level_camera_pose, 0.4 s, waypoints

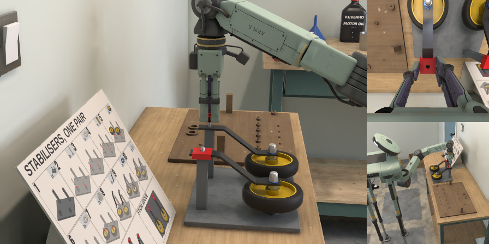R 64 377 1277, 1 100 0, -13 0 -99, 35. Base. Camera 551, 0 30 95, 100 0 0
R516594569501600500487500401035 B500500500

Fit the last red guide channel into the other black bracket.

R516598569501600500487500401026
